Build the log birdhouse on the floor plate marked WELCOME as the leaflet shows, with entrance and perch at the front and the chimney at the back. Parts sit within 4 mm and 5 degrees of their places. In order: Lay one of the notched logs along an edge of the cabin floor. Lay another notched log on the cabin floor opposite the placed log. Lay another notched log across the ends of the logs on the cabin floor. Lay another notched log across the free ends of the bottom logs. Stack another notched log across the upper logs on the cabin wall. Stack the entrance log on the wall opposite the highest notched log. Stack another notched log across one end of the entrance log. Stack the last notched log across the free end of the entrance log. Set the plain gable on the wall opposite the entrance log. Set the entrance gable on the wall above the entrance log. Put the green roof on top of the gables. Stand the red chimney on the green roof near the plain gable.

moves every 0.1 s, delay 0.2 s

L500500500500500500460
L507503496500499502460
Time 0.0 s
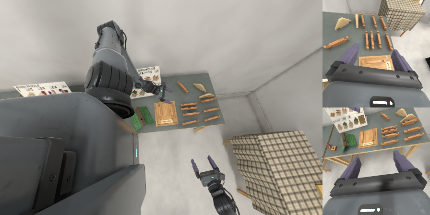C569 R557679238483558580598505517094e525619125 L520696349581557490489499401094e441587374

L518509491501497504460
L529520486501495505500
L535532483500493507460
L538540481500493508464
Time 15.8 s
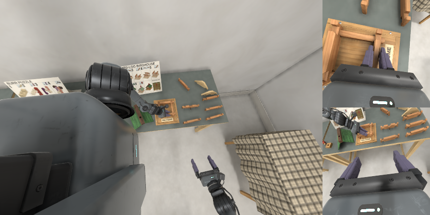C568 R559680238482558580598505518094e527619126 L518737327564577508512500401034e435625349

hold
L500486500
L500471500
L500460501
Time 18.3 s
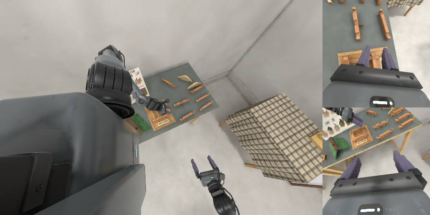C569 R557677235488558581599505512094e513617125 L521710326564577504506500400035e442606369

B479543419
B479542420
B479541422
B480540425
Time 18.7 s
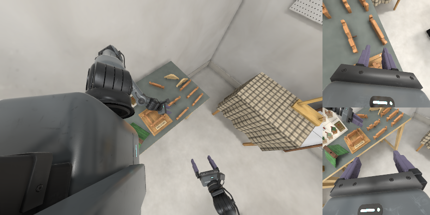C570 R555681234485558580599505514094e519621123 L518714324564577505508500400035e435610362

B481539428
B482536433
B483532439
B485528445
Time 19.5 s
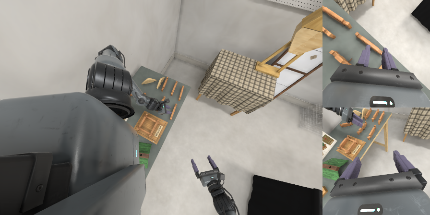C569 R559685236484558580599505516094e524625124 L520718325564577506510500400035e437613362

B496506487
hold
hold
hold
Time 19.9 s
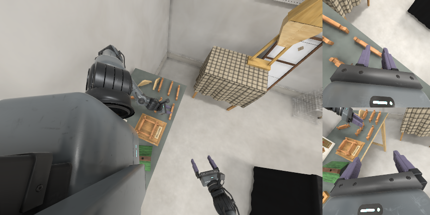C569 R557681235484558580599505516094e523621123 L518714324564577507510500401035e435609361

hold
hold
hold
L504496508500493500503
L509493517500485500500
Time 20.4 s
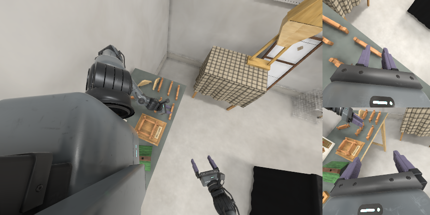C569 R557681236484558580598505517094e524621124 L518714324564577507511500401035e434609361

L513497525500479500500
L516502531500474500500
L516506534500472500500
L516508534500472500500
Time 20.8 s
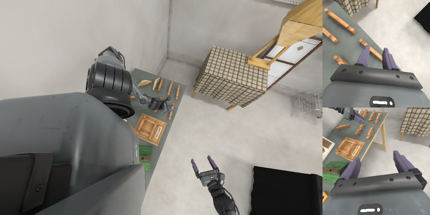C569 R557681236484558580598505517094e524621124 L522713333560577522535500406038e434614358

L516510535500472500500
L516512536500472500500
L516513537501472500500
L515513538501472500500e522531473
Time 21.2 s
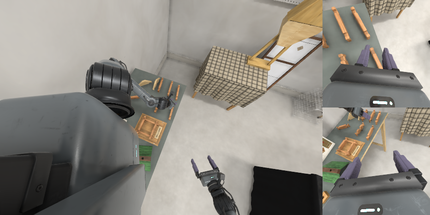C569 R557681236484558580598505517094e524621124 L529717348545577545571500429038e437626349

L516514539500473500500
L515516539500476500500
L512514535500483500500
L508510526500490500500
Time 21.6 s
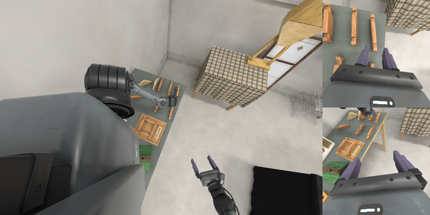C569 R557681235484558580598505517094e524621124 L536723365523577560593500464038e448639338

L503506515500495500500
hold
hold
hold
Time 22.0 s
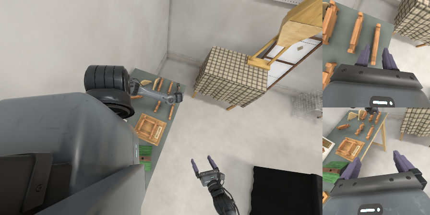C569 R557681236484558580598505517094e524621124 L540727375515577562597500477038e454641335

L502511508501501500500
L504522516
L505526519
L504525519
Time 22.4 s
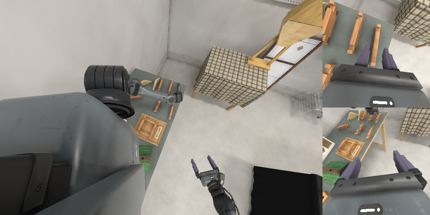C569 R557681236483558580598505517094e524621124 L540729376515576563597500477038e455641335

L503521516
L503516511
L502508506
hold
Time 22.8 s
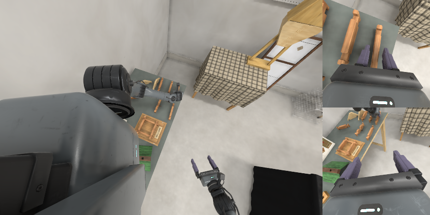C569 R557681236484558580598505517094e524621124 L542740384515576563597500476038e464643332

L499500500
hold
L500500500500500501462
hold
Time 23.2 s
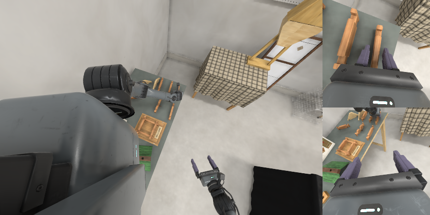C569 R557681236483558580598505517094e524621124 L542742386515576563597500476038e466644332

hold
hold
hold
hold
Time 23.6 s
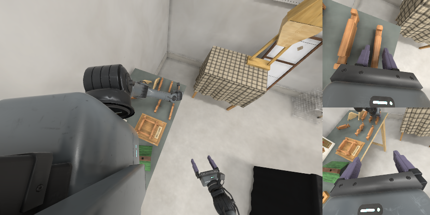C569 R557681236483558580598505517094e524621124 L542742386515576563597501476024e467644332

hold
hold
L497487496500502499500
L493475490501505499500e466495510
L482471479501511500500e452489514
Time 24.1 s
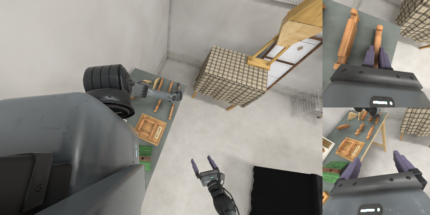C569 R558681236484558580598505517094e524621124 L542741385515576563597500476017e464643333

L474472464500518501500e444481518
L468477455500522500500
L466483452500523500500
L466488450500524500500
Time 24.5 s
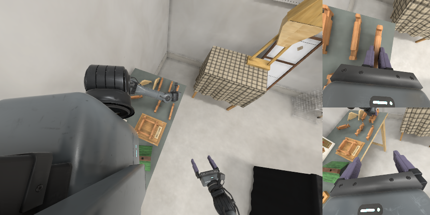C569 R557681236483558580598505517094e524621124 L533729374528576559590501457017e441635340

L466491449500525500500
L464494448500525500500
L463496448500524500500
L464497447500525499500e482482505
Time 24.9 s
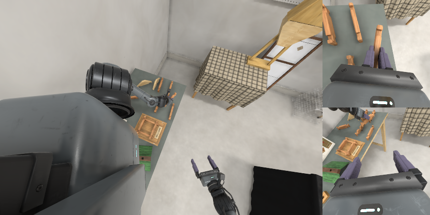C569 R557681236483558580598505517094e524621124 L518724352547576545569501428017e429622349

L464498448500525499500e484485502
L463499447500524500500e487488501
L463500448500524500500e489491500
L463502447499524500500
